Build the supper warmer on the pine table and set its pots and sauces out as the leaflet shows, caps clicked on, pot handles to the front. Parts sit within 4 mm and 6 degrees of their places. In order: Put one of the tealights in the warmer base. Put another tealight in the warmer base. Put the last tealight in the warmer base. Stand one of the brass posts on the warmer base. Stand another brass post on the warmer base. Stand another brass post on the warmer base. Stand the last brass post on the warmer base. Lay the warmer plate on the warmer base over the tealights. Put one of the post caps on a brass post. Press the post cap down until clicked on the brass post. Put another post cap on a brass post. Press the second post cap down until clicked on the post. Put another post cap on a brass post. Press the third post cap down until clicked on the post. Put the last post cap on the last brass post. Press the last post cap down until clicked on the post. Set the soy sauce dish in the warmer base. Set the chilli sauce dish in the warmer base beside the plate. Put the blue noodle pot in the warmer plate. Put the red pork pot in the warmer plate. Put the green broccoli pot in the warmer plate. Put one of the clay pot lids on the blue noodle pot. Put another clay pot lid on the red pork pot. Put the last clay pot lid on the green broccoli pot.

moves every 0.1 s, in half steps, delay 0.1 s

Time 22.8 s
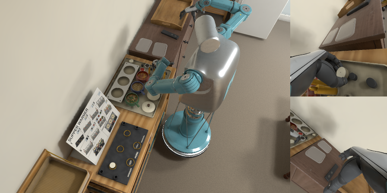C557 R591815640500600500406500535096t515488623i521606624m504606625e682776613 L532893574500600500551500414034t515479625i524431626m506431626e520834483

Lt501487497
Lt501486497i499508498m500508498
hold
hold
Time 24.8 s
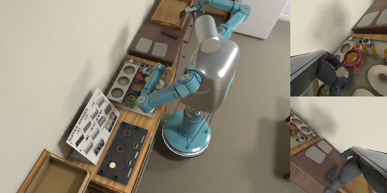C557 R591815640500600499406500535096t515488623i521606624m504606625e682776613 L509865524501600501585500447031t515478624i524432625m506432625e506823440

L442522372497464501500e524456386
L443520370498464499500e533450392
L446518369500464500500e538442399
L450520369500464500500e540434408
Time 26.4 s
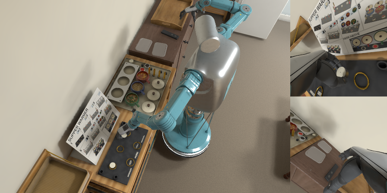C557 R591815640500600500406500535096t515488623i521606624m504606625e682776613 L471882413500600501589499546031t515478624i524432625m506432625e530782389

L478524433499482502500
L489526462498490499500
L496520485498496499500
hold
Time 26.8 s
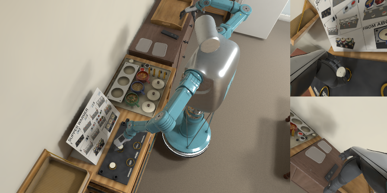C557 R591815640500600500406500535096t515488623i521606624m504606625e682776613 L466887398500600501582499557031t515478624i524432625m506432625e530784390

hold
hold
L499500502
L497502503
L497504503
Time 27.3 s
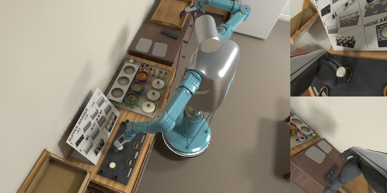C557 R591815640500600500406500535096t515488623i521606624m504606625e682776613 L466888398500600500582500558031t515478624i524432625m506432625e529785390

L497508501t502485497
L500510500
L501512498
L500512500
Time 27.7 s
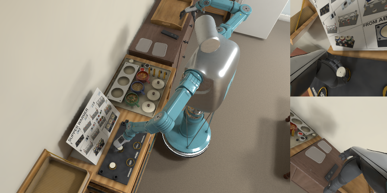C557 R591815640500600500406500535096t515488623i521606624m504606625e682776613 L466889398500600500582500558031t516478624i524432625m506432625e529786391

L500512500
L500512500
hold
L500500500
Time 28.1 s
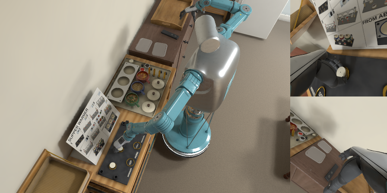C557 R591815640500600500406500535096t515488623i521606624m504606625e682776613 L465891398500600500582500558031t516478624i524432625m506432625e528788391

hold
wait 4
L501500503t501487498i499506499m499506498
L501498503t500494499i500503499m500503499
L500496500t500501500i500500499m501500500
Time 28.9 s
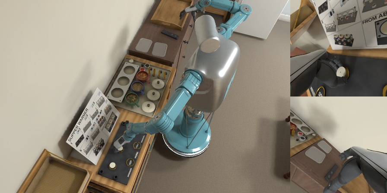C557 R591815640500600500406500535096t515488623i521606624m504606625e682776613 L466891398500600500582500558031t516478624i524432625m506432625e528788391

L500496500i500499500m501499500
L500494500t500502500i500498500m500498500
L499492502t500502500i500498501m500498500
L500488500t500504500i500496500m500496500
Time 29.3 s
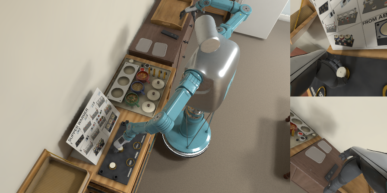C557 R591815640500600500406500535096t515488623i521606624m504606625e682776613 L466890398500600500582500558036t516480624i524430625m507430626e528787391

L500482500t500508500i500491500m500490500
L500474500t500505500
L501468503m500494500
L502464519500504500500
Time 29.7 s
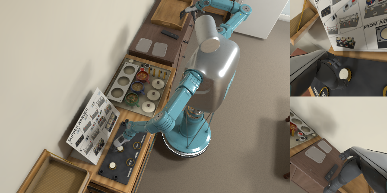C557 R591815640500600500406500535096t515488623i521606624m504606625e682776613 L466886398500600500582500558050t516486625i524421625m507421626e529784390

L505462542500508500500
L510464578500512500500
L514464603500516500500
L516464622501520498500
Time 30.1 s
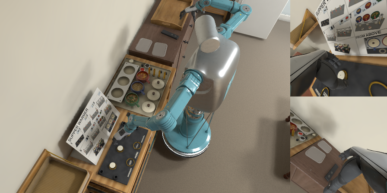C557 R591815640500600500406500535096t515488623i521606624m504606625e682776613 L467878409500600500585500552051t516486624i524420625m507420626e531780389

L516464628501522498500
L517464631500522500500
L518464632502522501500
L518464632501522498500
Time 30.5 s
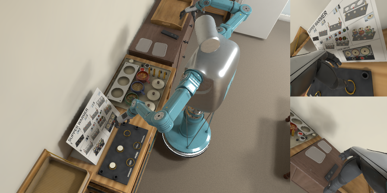C557 R591815640500600500406500535096t515488623i521606624m504606625e682776613 L470871436500600500592500539051t516486624i524420625m507420626e528785391

L517462631501522498500
L517462631500522500500
L517462631500522500500e451566563
L517464631500522500500e447560577
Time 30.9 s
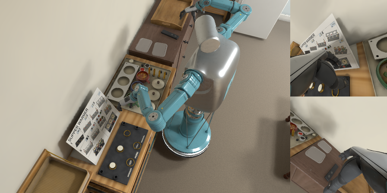C557 R591815640500600500406500535096t515488623i521606624m504606625e682776613 L474863463500600500597500524051t516486624i524420625m507420626e520797399

L517464631500522500500
L518462632500522500500
L518462632500522500500
L517462631500522500500
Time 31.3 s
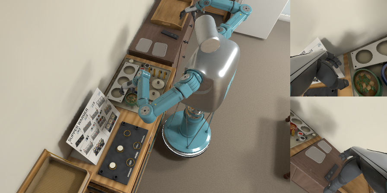C557 R591815640500600500406500535096t515488623i521606624m504606625e682776613 L477855491500600500600500508051t516486624i524420625m507420626e509809417

L517462631502522501500e463514617
L517462631502522501500e470502618
L517462631500522500500e478494620
L518462632501524498500e487490619
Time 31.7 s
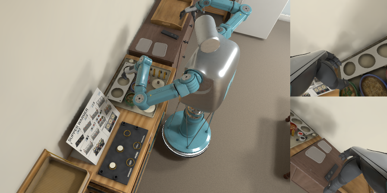C557 R591815640500600500406500535096t515488623i521606624m504606625e682776613 L480847518500600500600500492051t516486624i524420625m507420626e501813441

L518462632502522501500e495482616
L517464631502522501500
L517462631502522501500
L519462630502522501500
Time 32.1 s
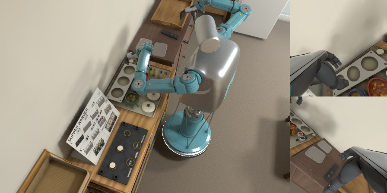C557 R591815640500600500406500535096t515488623i521606624m504606625e682776613 L483839546500600500597499476051t516486624i524420625m507420626e499810466

L517462629502522501500
L517462631502522501500
L516462628502522501500e543448602
L515466615502520501500e544438586
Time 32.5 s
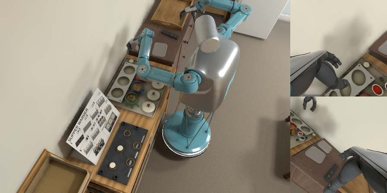C557 R591815640500600500406500535096t515488623i521606624m504606625e682776613 L487831573501600499592499461051t516486624i524420625m507420626e505802490

L513472596502516501500e543434568
L507480571504512502500e536444550
L502486547504508502500e527460532
L500494524e513480515
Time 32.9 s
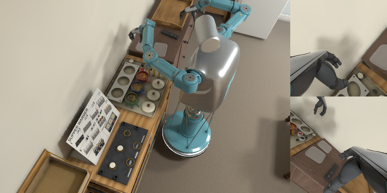C557 R591815640500600500406500535096t515488623i521606624m504606625e682776613 L489826591500600499588500452051t516486624i524420625m507420626e514789506

L498498508
hold
hold
hold
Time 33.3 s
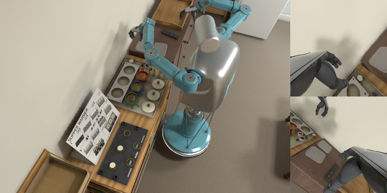C557 R590815640500600500406500535096t515488623i521606624m504606625e682776613 L489825593500600500587500451051t516486624i524420625m507420626e516786508

R500504500 L500504500
R500514500e499496497 L499514502e499526502
R499526502e498500495 L497528501e497550505
R497538501e496512494 L498542499499500497500e495568506
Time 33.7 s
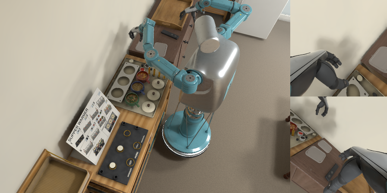C557 R591816640500600500406500535096t515488623i521606624m504606625e682776612 L489826593500600500587501451051t516486624i524420625m507420626e516788508

R497546501500500500500e497516492 L497550501e493572506
R498558499e497518492 L500560500e493578506
R500550500e497520492 L502550501e491568505
R500544500e497524492 L502546501e491564505
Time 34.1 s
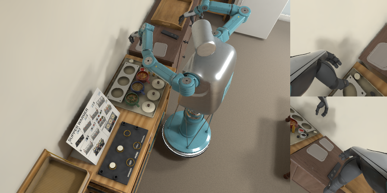C557 R590828640500600499406501535096t515488623i521606624m504606625e682779611 L489838593501600500587499451051t516486624i524420625m507420626e515803509

R500540500500500500500e496526494 L500542500e491560505
R500542500e494524493 L499542502e491560505
R499542502e494526493 L499542502e490560507
R500544500e494528493 L500544500e490562507
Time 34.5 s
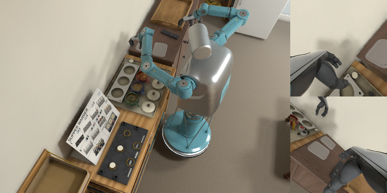C557 R590836640501600499406501535096t515488623i521606624m504606625e681784609 L489847594501600500587499451051t516486624i524420625m507420626e513816510

R500540500e495528491 L500540500e490558507
R500542500e495526491 L500542500e492560507
R500540500e493528490 L500542500e492560507
R500542500e493528490 L500540500e492562507
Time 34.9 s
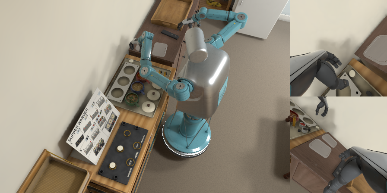C557 R590845640500600499406501535096t515488623i521606624m504606625e680790608 L489856593501600500587499451051t516486624i524420625m507420626e511829511

R500540500e494530489 L500538500e493562510
R503540499e495532487 L503540499e495566511
R503536499e496532485 L503534499e497564512
R503526499e496528485 L501524498e499554513
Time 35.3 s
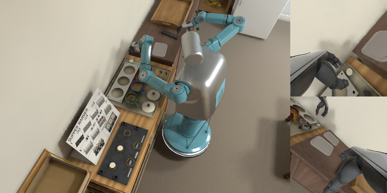C557 R590854640501600499406501535096t515488623i521606624m504606625e679796605 L489864593501600500587499451051t516486624i524420625m507420626e509842513

Le506534511
L502500501
hold
R500502500 L500502500499500502500
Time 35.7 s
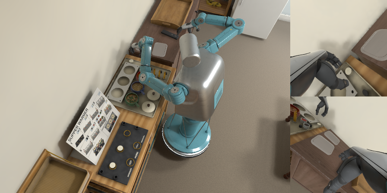C557 R591856640500600500406500535096t515488623i521606624m504606625e678800603 L489865593501600500587499451051t516486624i524420625m507420626e510850515

hold
hold
L490508502t499503500i499497500m500497500
L479516508t499507500i499493500m500493500e492494494
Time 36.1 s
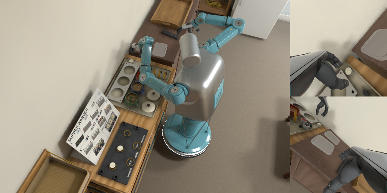C557 R591856640500600499406501535096t515488623i521606624m504606625e678799603 L489866593500600500587500451051t516486624i524420625m507420626e510850515

L461532513i500493500e483486490
L452546518502502501500e479482488
L455562517t500502500e482488487
L465566513e487496490
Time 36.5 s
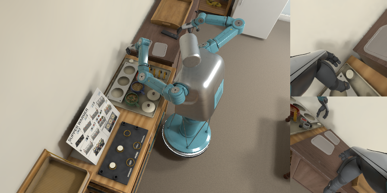C557 R591856640500600499406501535096t515488623i521606624m504606625e678799603 L481873596500600500587500450064t515493625i524413625m507413626e507847514

L481556507e493502492
L492538503e496504494
L498518499
hold
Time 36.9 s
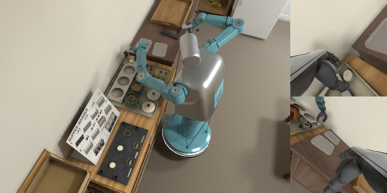C557 R591856640500600499406501535096t515488623i521606624m504606625e678799603 L477883597500600500587501450065t515494625i524413625m507413626e506847513

hold
hold
L501506503t500495500i500505500m500505500
L503512503e499496502
L503522503i500505500m500505500e496494500
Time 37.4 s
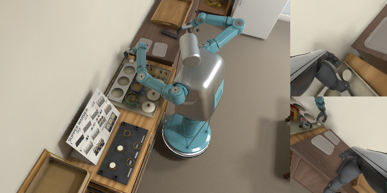C557 R591856640500600499406501535096t515488623i521606624m504606625e678799603 L478884598500600501587501450061t515492625i524415625m507415626e506847512

L500528500t500496500i500505500m500505500e493496497
L500532500t500496500i500505500m500506500e495498497
L498532499t500496500i500505500m500506500e496496498
L498524499t500496500i500505500m500506500e498496499
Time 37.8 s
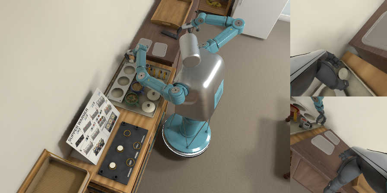C557 R590856640501600499406501535096t515488623i521606624m504606625e678799603 L478890598500600500587501450050t515487625i524422625m507422626e505846512

L500516500t500496500i500505500m500506500e498496499
Lt500496500i500505500m500506500e497498501
L500502500t500496500i500505500m500506500
Lt500495500i500505500m500506500
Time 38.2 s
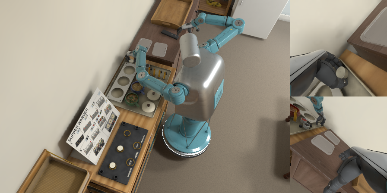C557 R591856640501600499406501535096t515488623i521606624m504606625e678799603 L478893598500600500587501450039t515482625i524428625m507429626e504846512

Lt500495500i500505500m500506500
Lt500500499i500505500m500501499
Li500505500
Lt500493499i499502499m500504498
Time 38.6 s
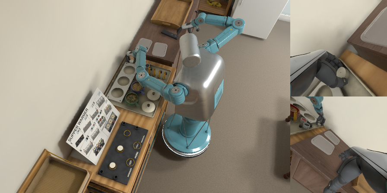C557 R591856640500600499406501535096t515488623i521606624m504606625e678799603 L478893598500600501587501450034t515482624i524433626m507432626e504846511

Lt501487498i499502499m499506498
Lt501489499i499501499m500505499
Lt501489499i500503499m500506499
Li500504499
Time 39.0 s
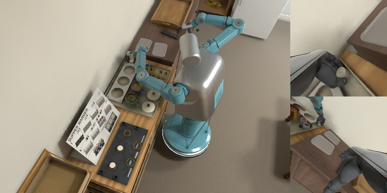C557 R591856640500600499406501535096t515488623i521606624m504606625e678799603 L478893598500600501587501450032t515480624i524432625m506433625e504846511

hold
Li499504499
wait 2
L500484500e495484502
L500462500e487466499
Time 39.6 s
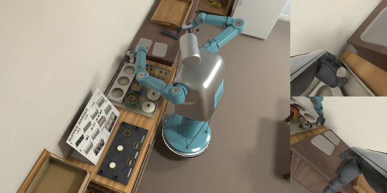C557 R591856640500600499406501535096t515488623i521606624m504606625e678799603 L478893598500600501587501450032t515480625i524432625m507433626e504846511

L498436490e477452492
L497422474e467454476
L493434430498504499500
L489460387498508499500t500488497i499505499m499508497
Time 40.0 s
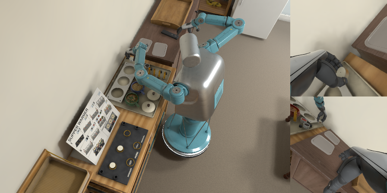C557 R591856640500600499406501535096t515488623i521606624m504606625e678799603 L478881596499600501587501450032t515480625i524432625m507433626e500837509

L485480361499508497500t500486497
L486488355499508497500i499506499e442508359
L486490355498508499500m500508497e456502356
L486492355498508499500e472500355
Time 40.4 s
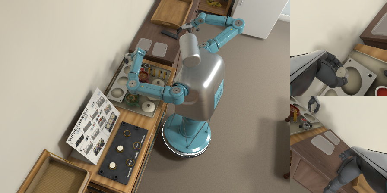C557 R590856640500600499406501535096t515488623i521606624m504606625e678799603 L476875574500600501584501446032t515479624i524432625m506433626e486838484

L486492355499508497500e487498351
L486490355499508497500
L486490355498508499500
L485490356498508499500
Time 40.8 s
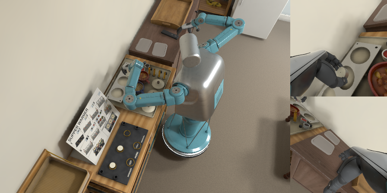C557 R591856640500600499406501535096t515488623i521606624m504606625e678799603 L473873540500600501580501440032t515479624i524433625m506433626e483838453

L485490356498508499500
L486490355498508499500
L486490355498508499500
L485488356498508499500
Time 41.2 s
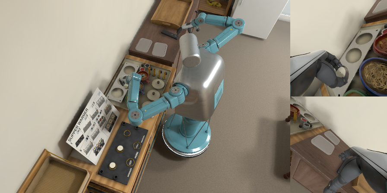C557 R590856640500600499406501535096t515488623i521606624m504606625e678799603 L471871514499600501577501436032t515479624i524433625m506433626e494834421

L485488356498508499500
L487490362499508497500
L488490373501508498500e606456432
L489492391500506500500
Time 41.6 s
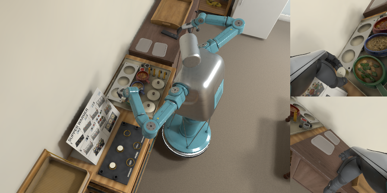C557 R591856640500600499406501535096t515488623i521606624m504606625e678799603 L468869481500600500573500431032t515479624i524433625m506433626e516823398

L490494421500504500500
L494496446
L497498474498502499500
hold
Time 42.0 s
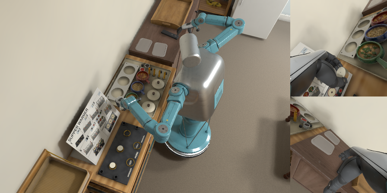C557 R591856640500600499406501535096t515488623i521606624m504606625e678799603 L466867463500600501570501429032t515479624i524433625m506433626e531818391

L500500500
hold
hold
B499501505
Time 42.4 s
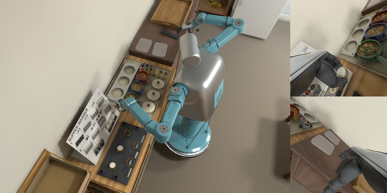C557 R591856640500600499406501535096t515488623i521606624m504606625e678799603 L466867462500600500570500429032t515479624i524433625m506433626e531818391

B498505519
B495510537
R499498497502500501500 B493514550
B493515552
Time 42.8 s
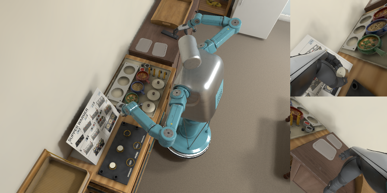C557 R580856635501600499404501528096t515488623i521606624m504606625e672799604 L469867448500600500575500434032t515479624i524433625m506433626e537818384

B494512544
B497507528
Lt500486497m499509496
hold
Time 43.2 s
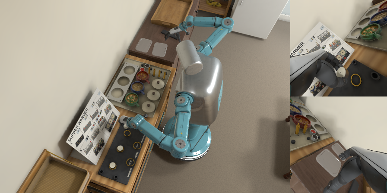C557 R564856625500600500401500517096t515488623i521606624m504606625e658799605 L476867426500600501582500443032t515479624i524433625m506433626e552818369

hold
hold
hold
hold
